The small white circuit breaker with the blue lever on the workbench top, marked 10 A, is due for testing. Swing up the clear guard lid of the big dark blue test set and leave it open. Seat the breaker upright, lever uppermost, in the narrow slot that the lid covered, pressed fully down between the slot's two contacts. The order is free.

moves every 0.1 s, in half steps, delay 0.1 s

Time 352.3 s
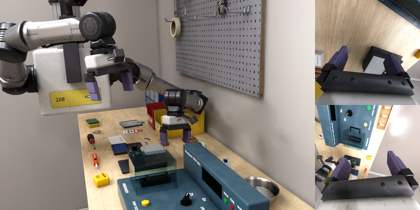C513 R469539456513599499424509436094e389502491 L514609543496599485413489452094e545586623

hold
R500494500 L500494500
R500480500e500482500 L500480500e500482500
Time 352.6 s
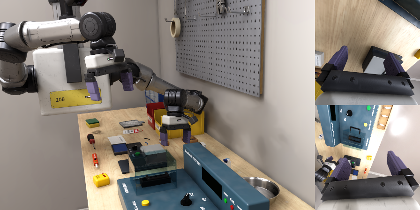C513 R469539456513599499424509436094e389502491 L514609543496599485413489452094e545586622

R500464500e500464500 L500464500e500464500
R500456500e500454500 L500456498e500456500
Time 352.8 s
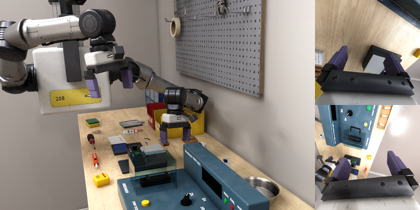C513 R469535456513599499424509436094e390498491 L514605543496599485413489453094e545582622

R500462500e500460500 L500462500e500458500
R500472500e500470498 L500472500e498470502
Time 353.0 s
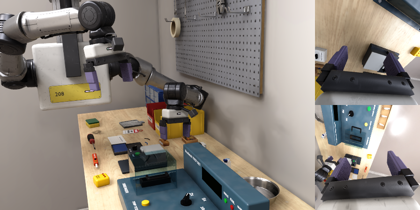C513 R469531456513599499424509436094e389494492 L514600542496599485413489453094e545578622

hold
hold
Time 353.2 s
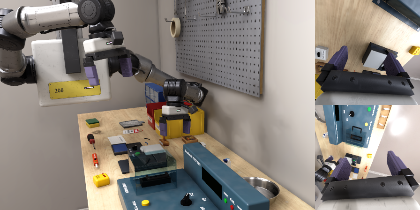C513 R469529456513599499424509436094e389492491 L514599542496599485413489452094e544576623

hold
hold
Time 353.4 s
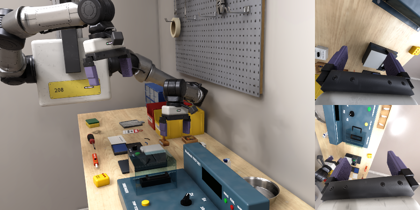C513 R469530456513599499424509436094e389492491 L514599543496599485413489452094e544576623

hold
B501500502
B504500509
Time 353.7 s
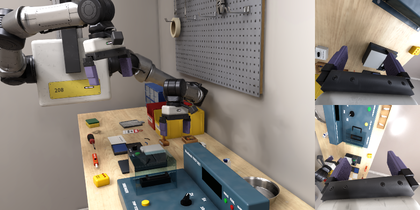C513 R469529456513599499424509436094e390492491 L514599543496599485413489452094e544576623

B509500521
B515500535
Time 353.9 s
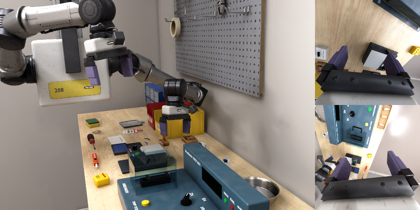C513 R472530456513599499425509435094e393492489 L515599544496599485414489451094e544576625

B520499547
B525499557
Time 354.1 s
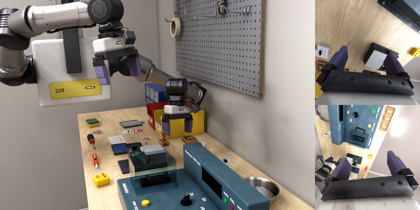C513 R480530457513599500429509431094e401492485 L519599546497599485416489446094e543576630

B528498565
B531495571
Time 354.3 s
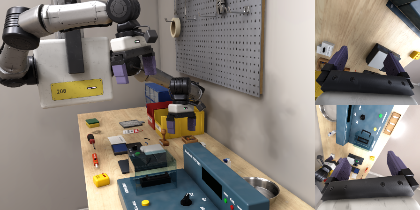C513 R493530458513599501435509425094e412492479 L524599551498599485422489439094e540576637

B533493576
B534492578
